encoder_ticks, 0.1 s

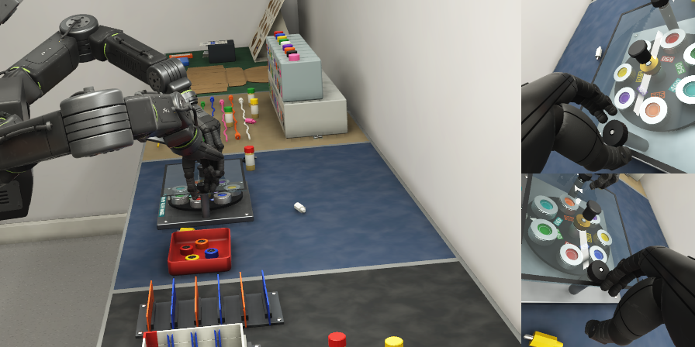R joints 121 56 -119 129 82 -44 33, 446 -120 83, 0 0 -100, 71 70 0, 36, tips 12 15 104, 18 63 105, 5 64 105, -8 34 56, -18 33 50. L joints 121 49 -123 116 96 -38 15, 491 113 82, 0 0 -100, -64 77 0, 36, tips 13 -15 105, 20 -64 106, 5 -64 105, -8 -34 55, -18 -33 50. Torso joints 621. Base. Camera 201 -1725 604, 21 93 -29, 97 -24 -7
3420,2681,696,3511,2977,1545,2422,36,12,15,104,18,63,105,5,64,105,-8,34,56,-18,33,50,3429,2602,650,3369,3136,1616,2215,36,13,-15,105,20,-64,106,5,-64,105,-8,-34,55,-18,-33,50,621,0,0,2048

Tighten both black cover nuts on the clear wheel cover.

3423,2683,698,3533,2969,1539,2439,33,13,15,104,20,58,105,6,65,106,-8,34,55,-18,33,49,3429,2602,650,3369,3137,1616,2214,36,13,-15,105,20,-65,105,5,-64,105,-8,-34,55,-18,-33,50,621,0,0,2048
